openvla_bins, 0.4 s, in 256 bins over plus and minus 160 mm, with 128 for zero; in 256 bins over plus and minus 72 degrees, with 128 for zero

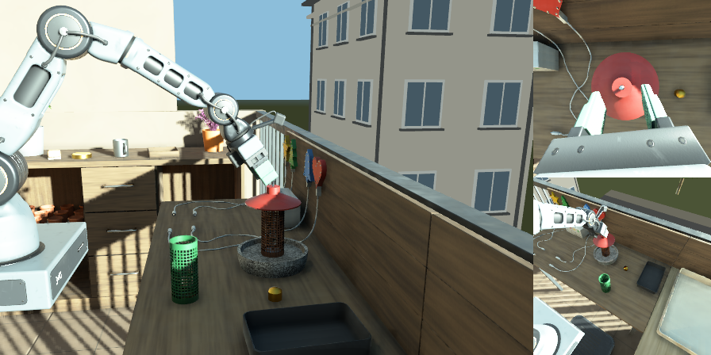R -5 -8 1073, 52 78 35, 32 21 -93, 52. Camera 456, 1 -98 -22

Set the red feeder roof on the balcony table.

139 138 134 128 128 128 126
